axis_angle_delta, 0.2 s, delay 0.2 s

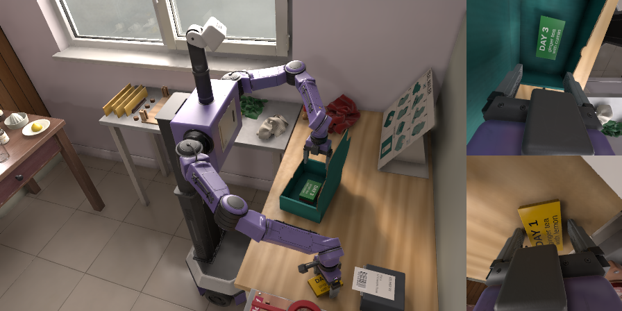R 597 -407 14, 0 0 -100, 65 -76 0, 91. L 492 49 160, -1 -4 -100, -98 21 0, 85. Base. Camera 611 -1069 1219, -31 68 -66, 94 32 -11

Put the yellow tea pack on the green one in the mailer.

right position: 0.0 0.0 0.0; rotation: -0.07 -0.91 -0.40 0.1
left position: 2.6 7.8 6.2; rotation: -0.96 0.29 -0.02 4.5
base: 0.0 0.0 0.0
